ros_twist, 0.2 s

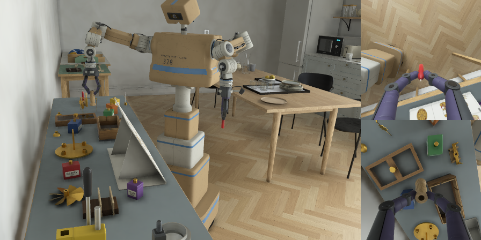R 404 -411 203, 0 0 -100, -29 96 0, 17, tips 0 -16 145, 0 17 146. L 484 411 204, 0 0 -100, 93 38 0, 7, tips 0 12 146, 0 -11 147. Base. Camera 1909 795 653, -88 -37 -31, -40 92 3

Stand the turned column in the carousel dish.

right_twist: {linear: {x: -0.001, y: 0.003, z: 0.002}, angular: {x: 0.00, y: 0.00, z: 0.00}}
right_gripper: {position: 0.002}
right_thumb: {thumb_x: 0.000, thumb_y: 0.000, thumb_z: 0.000}
right_index: {index_x: 0.000, index_y: 0.000, index_z: 0.000}
left_twist: {linear: {x: 0.000, y: 0.002, z: 0.000}, angular: {x: 0.00, y: 0.00, z: 0.00}}
left_gripper: {position: 0.000}
left_thumb: {thumb_x: 0.000, thumb_y: 0.000, thumb_z: 0.000}
left_index: {index_x: 0.000, index_y: 0.000, index_z: 0.000}
cmd_vel: {linear: {x: 0.129, y: 0.286}, angular: {z: 0.03}}
